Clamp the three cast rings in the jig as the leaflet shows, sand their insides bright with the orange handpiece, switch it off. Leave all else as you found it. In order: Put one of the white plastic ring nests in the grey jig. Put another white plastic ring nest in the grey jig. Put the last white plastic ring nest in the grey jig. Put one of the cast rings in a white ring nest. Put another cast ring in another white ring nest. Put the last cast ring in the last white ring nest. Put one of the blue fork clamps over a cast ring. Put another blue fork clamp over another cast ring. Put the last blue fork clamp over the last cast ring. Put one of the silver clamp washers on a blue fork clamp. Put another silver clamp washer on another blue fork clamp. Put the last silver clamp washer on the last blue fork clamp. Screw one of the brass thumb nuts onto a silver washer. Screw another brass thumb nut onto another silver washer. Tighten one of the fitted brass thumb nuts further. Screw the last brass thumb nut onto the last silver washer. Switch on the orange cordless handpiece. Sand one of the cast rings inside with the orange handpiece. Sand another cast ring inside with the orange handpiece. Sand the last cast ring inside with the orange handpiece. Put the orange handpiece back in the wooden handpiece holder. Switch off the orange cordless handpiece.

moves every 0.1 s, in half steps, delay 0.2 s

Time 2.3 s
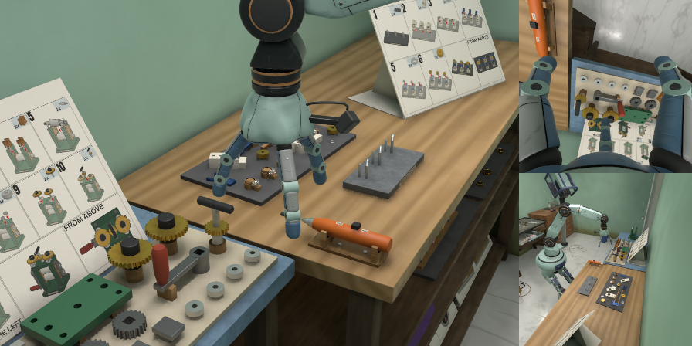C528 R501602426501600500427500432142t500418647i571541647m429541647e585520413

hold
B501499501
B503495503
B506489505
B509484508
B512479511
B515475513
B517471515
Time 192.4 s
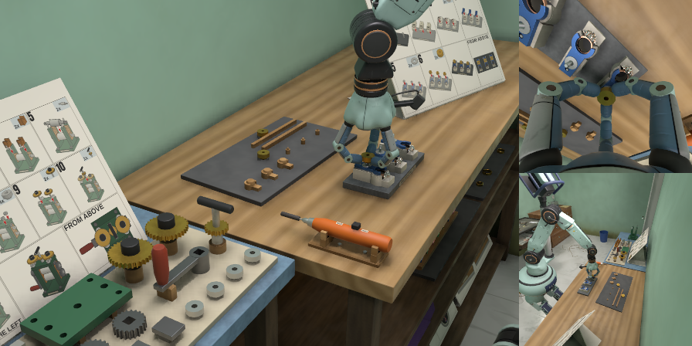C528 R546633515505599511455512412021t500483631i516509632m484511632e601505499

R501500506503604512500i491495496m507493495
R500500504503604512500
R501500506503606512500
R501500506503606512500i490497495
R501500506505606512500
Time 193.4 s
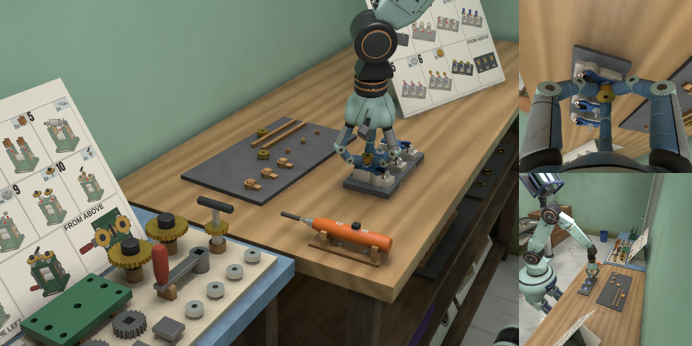C528 R546633515505599511436495576020t500482631i518508631m486508631e601505499

R503500506503606514500
R503500506503604512500
R501500506503606512500i491499497
R501500506505606512500
R501500506505606512500t500505498i494499498m505498497
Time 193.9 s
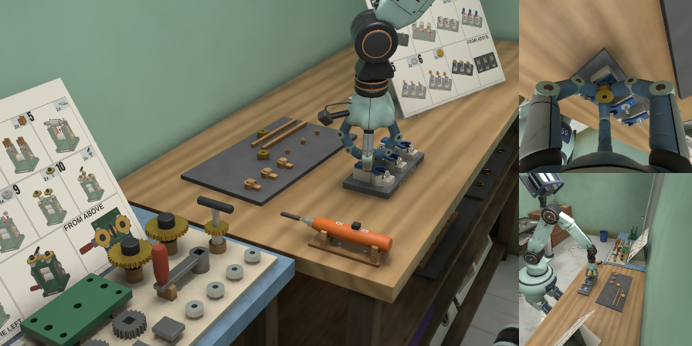C528 R546633515504599511527488595020t500480631i516508631m485507631e601505499

R502500504503604512500t500502500i499499499m503499499
R502500504503598512500t500499500i502499499m500501500
R502502504503562508500t500498500i504500499m500502500
R500502504
R500500504500504500500i502501500m501501499
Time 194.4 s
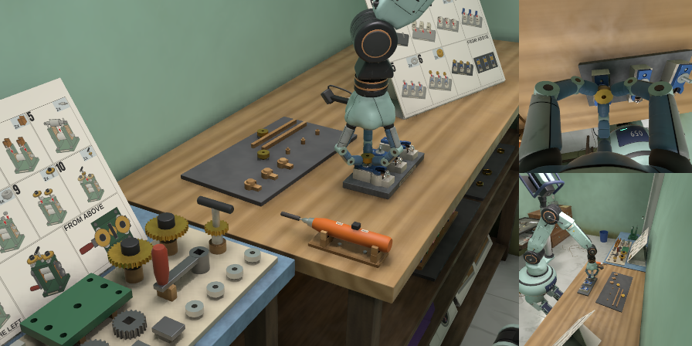C528 R546633515504599511595492532022t500479632i515508632m482507632e601505499

Rt500500499
Rm502500499
R498504498500490498500
R497506494500472496500t500501499m503500499
R500504496497440494500
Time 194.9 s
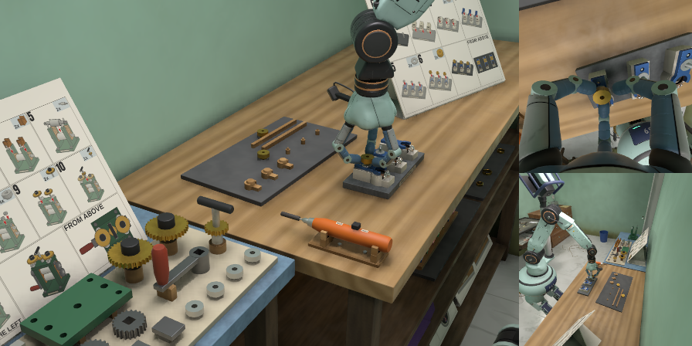C528 R546633515504599511597493522027t500477632i518509631m481508632e601505499

R500502500495410490500t500502500m502499499
R500500500497394488500
R500500500497392488500
R500500500495392488500
R500500500495392488500
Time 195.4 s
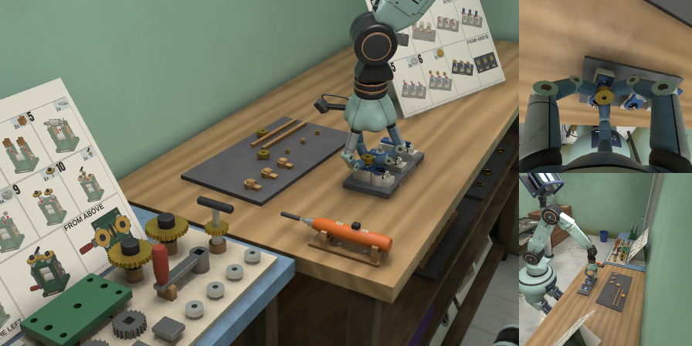C528 R546634514505599511573489568025t500478631i518509632m483508631e600506499

R500500500497394488500
R500500500497394486500m499500500
R500500500497392486500
R500500500495392488500
R500500500495392488500
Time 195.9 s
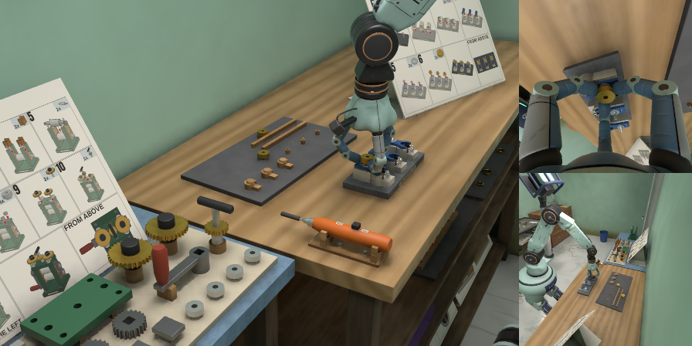C528 R546634514504599511469491595024t500479631i518510632m483508631e600506499

R500500500497392486500i499498499
R500500500497392486500
R500500500497392488500
R500500500495392488500
R502500500495394486500i498498499
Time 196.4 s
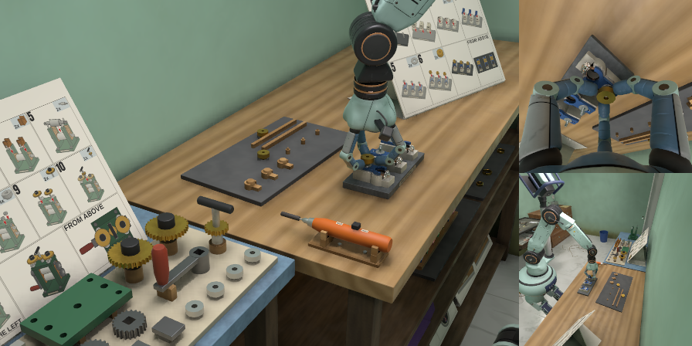C528 R546634514505599511403502524025t500479631i519510632m482508631e600506499

R500500502497392488500
R500500500497392488500m501501500
R500500500497392488500i498498499
R500500500497394488500
R500500500497394486500
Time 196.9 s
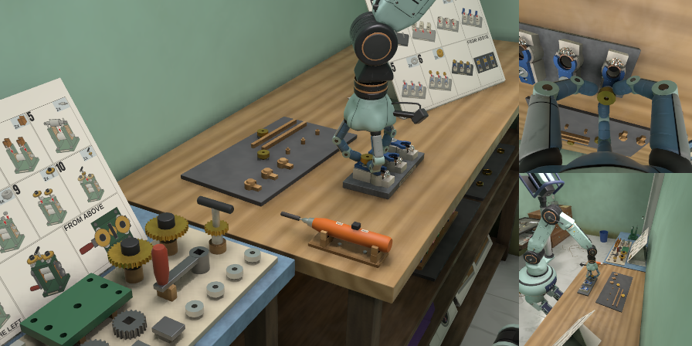C528 R546634514504599511423510438025t500479631i518509632m482508631e600506499

R502500500497392486500m502500500
R502500500495392488500
R500500502495392488500
R500500502497392488500i499499500
R500500500497392488500t500504501i500501501m502503500
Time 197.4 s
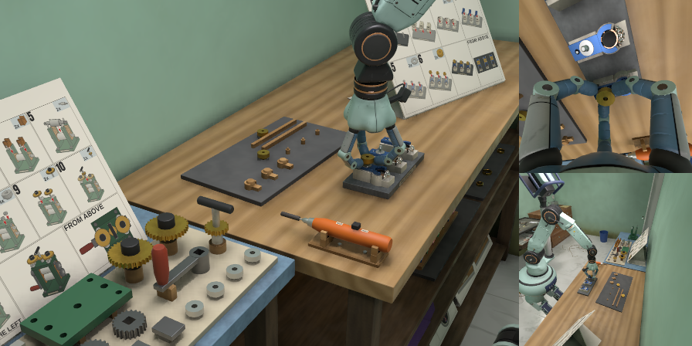C528 R546634514504599511523510403025t500479631i517508631m481508632e600506499

R502500500497392488500i501502501m501503500
R502500500497400488500t500504501i501502501
R502500500497438492500t500500499i497499499m504498498
Rt500503497i493497497m508495496
R502500500500496500500t500507495i489494494m512493493
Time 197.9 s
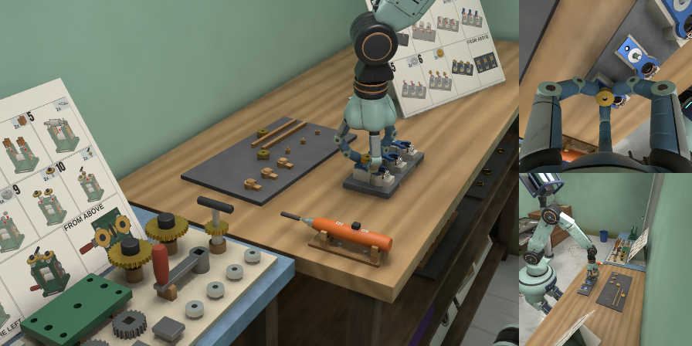C528 R546634515504599511591501459025t500481633i518509632m481510633e600505499

R500500500t500506496i493496496m509495495
R500500500500508500500t500505497i496498497m507497496
R500500500503546506500i496498498
R500500500503588510500
R500498500503606512500t500505497i495498497m506495496
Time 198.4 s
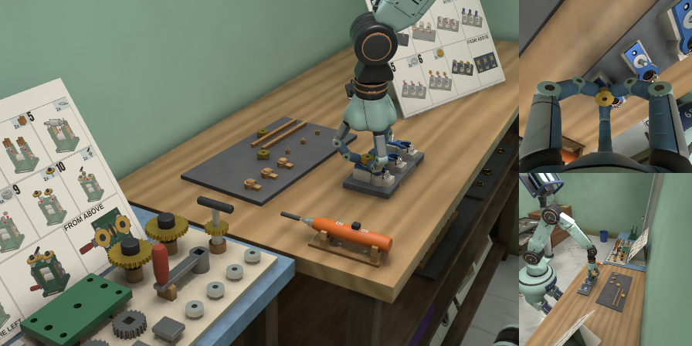C528 R546634514505599511597498474021t500481632i514508631m483509632e600506499

R500500500503610512500t500506496i493497496m507494495
R500500500505608514500t500507496m508493495
R500500502505610514500i492497495
R500498502505610512500
R500498502503610512500m509492494
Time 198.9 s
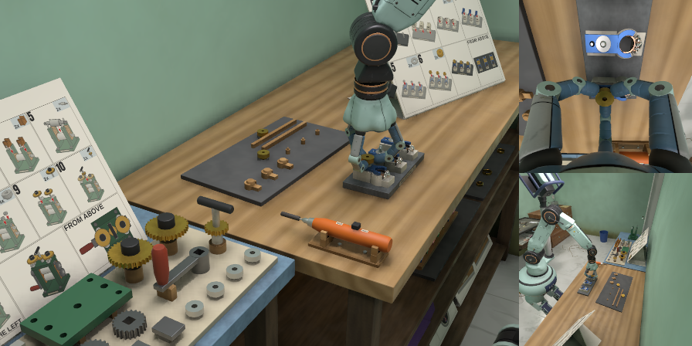C528 R546634514504599511537509407020t500482632i515508631m483510632e600506499

R498500502503612514500
R498498502505610514500
R498498502505610512500
R500498504503610512500
R500498504503610514500t500506495i493496497
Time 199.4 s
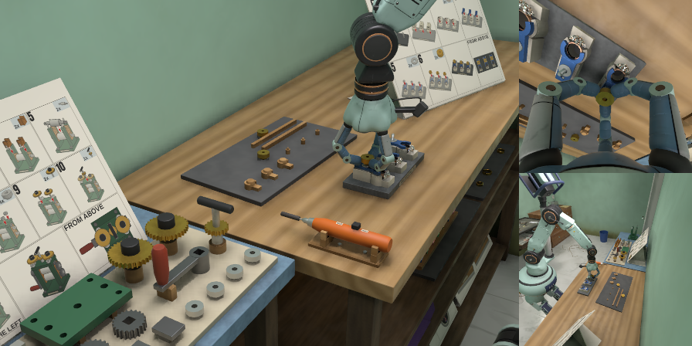C528 R546634514504599511439512422020t500482632i514509630m483510632e600506499

R500498504505610514500
R500498504505610514500
R500498504503608512500
R502498504503610512500
R502498504503612514500i492497497m507492493
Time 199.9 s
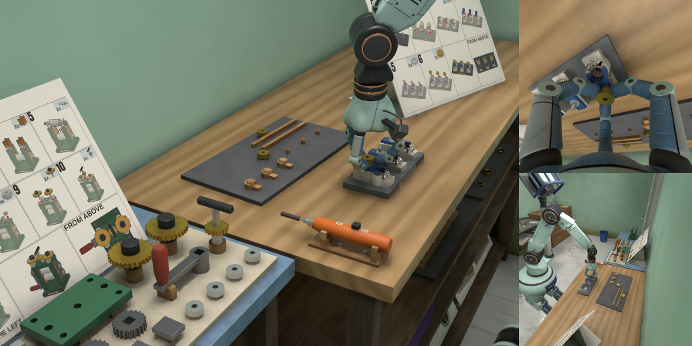C528 R546634514504599511400504504020t500482631i515508630m484509632e600506499

R502498504505610514500
R502500504505610512500
R502500504503608512500
R504498502503610514500
R504498502505610514500
